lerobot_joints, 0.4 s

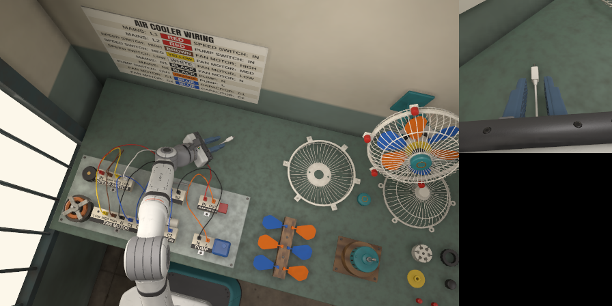R joints -15 33 100 -82 49 -58, 719 9 42, 59 -61 -53, -72 -69 -1, 22. Torso joints 353. Base. Camera 362 -116 1255, 26 6 -96, 24 -97 0
{"j1.pos": -15.4, "j2.pos": 33.4, "j3.pos": 99.9, "j4.pos": -81.7, "j5.pos": 48.7, "j6.pos": -57.8, "grip.pos": 20, "t1.pos": 353.5, "forward.pos": 0.0, "left.pos": 0.0, "turn_left.pos": 0.0}

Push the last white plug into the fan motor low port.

{"j1.pos": -13.1, "j2.pos": 36.2, "j3.pos": 96.8, "j4.pos": -82.7, "j5.pos": 47.3, "j6.pos": -58.2, "grip.pos": 20, "t1.pos": 353.5, "forward.pos": 0.1, "left.pos": 0.0, "turn_left.pos": 0.0}
